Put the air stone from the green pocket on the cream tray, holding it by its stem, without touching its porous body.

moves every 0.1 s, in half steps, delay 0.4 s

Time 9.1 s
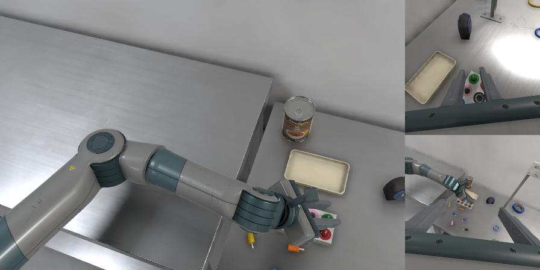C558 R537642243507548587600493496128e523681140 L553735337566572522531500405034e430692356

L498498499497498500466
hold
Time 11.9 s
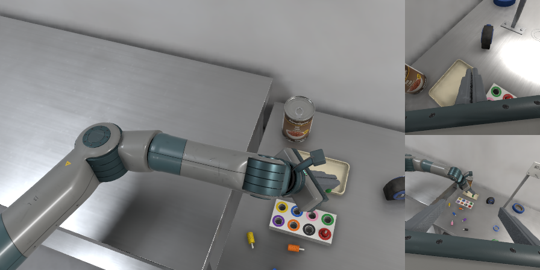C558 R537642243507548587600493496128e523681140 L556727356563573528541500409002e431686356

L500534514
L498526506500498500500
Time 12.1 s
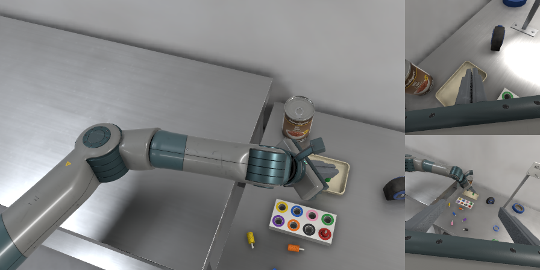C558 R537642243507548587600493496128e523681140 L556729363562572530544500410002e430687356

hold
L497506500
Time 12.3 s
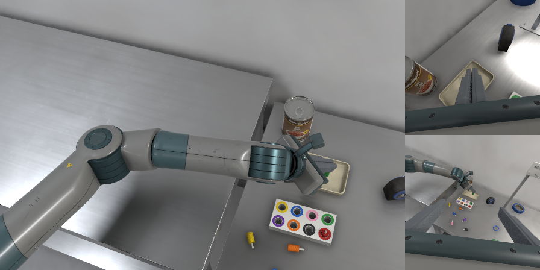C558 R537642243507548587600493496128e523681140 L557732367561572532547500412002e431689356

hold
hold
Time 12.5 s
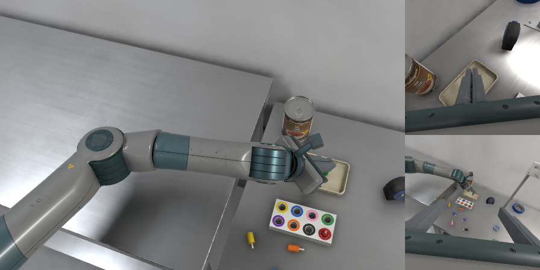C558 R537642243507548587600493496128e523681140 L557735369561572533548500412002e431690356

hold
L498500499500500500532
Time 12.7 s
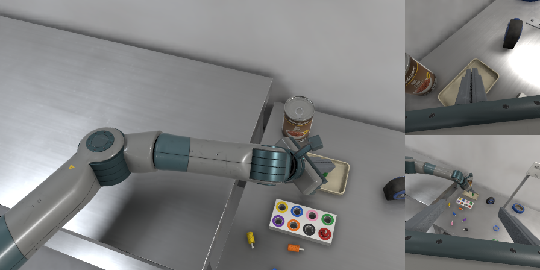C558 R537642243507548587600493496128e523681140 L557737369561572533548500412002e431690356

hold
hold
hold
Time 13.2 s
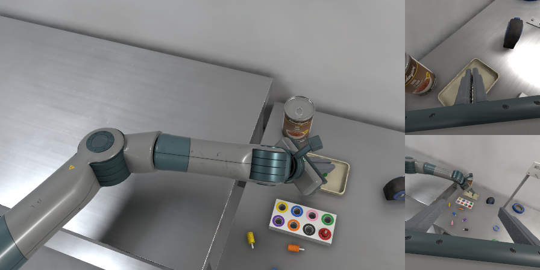C558 R537642242507548587600493496128e523681140 L557738369561572533548500412034e431690356

L486470495
L478450489
L470432483
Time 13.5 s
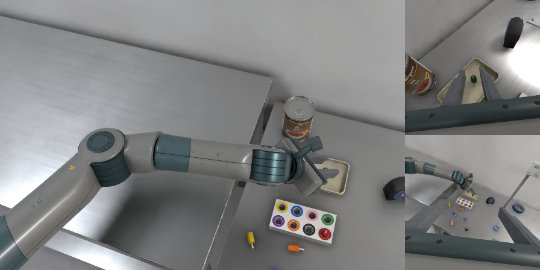C558 R537642243507548587600493496128e523681140 L557738369561572533548500412034e431691356

L465414480
L461408479
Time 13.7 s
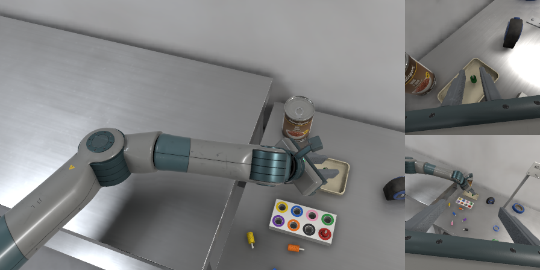C558 R537642243507548587600493496128e523681140 L557737369561572533548500412034e431690356

L466418483
L473438486
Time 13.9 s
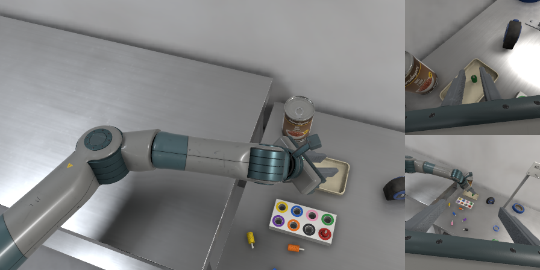C558 R537642243507548587600493496128e523681140 L555734368561572533548500412034e429689357

L483462493
hold
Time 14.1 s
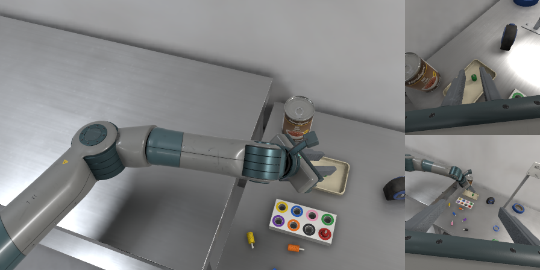C558 R537642243507548587600493496128e523681140 L552726366561572533548500412034e427685359

hold
hold
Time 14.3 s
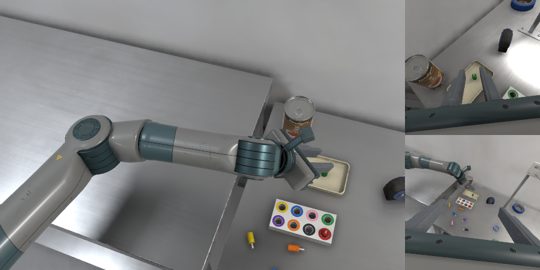C558 R537642242507548587600493496128e523681140 L550721365561572533548500412034e426683360

hold
hold
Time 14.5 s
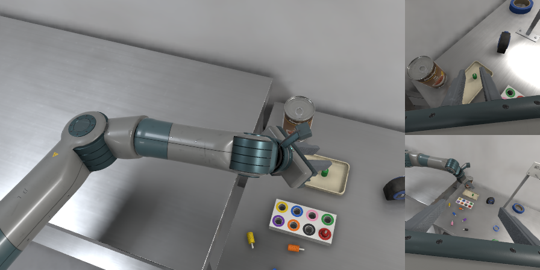C558 R537642242507548587600493496128e523681140 L548717364561572533548500412034e425681361

hold
hold
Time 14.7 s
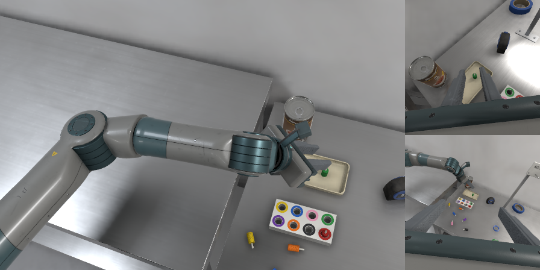C558 R537642243507548587600493496128e523681140 L548716364561572533548500412034e425681361

hold
hold
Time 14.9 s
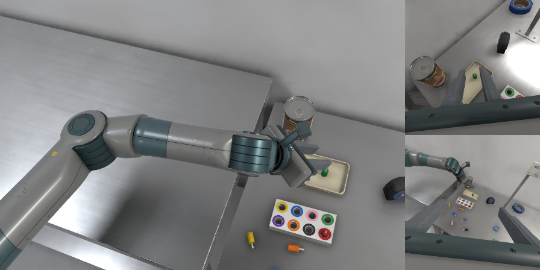C558 R537642243507548587600493496128e523681140 L548716364561572533548500412034e425681361

hold
hold
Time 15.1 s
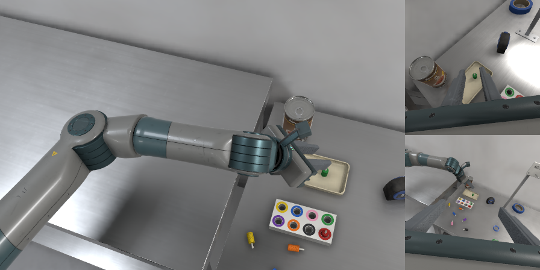C558 R537642243507548587600493496128e523681140 L548716364561572533548500412034e425681361

hold
hold
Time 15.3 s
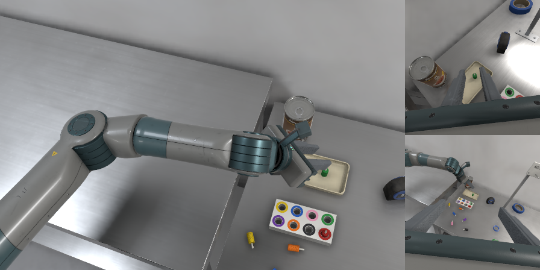C558 R537642243507548587600493496128e523681140 L548716364561572533548500412034e425681361

hold
hold
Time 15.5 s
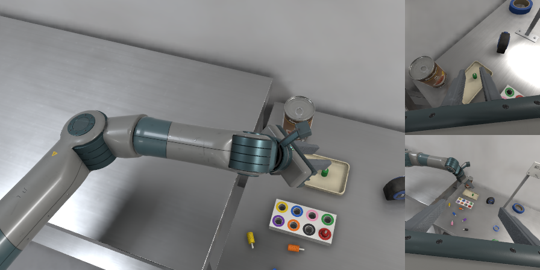C558 R537642243507548587600493496128e523681140 L548716364561572533548500412034e425681361

done
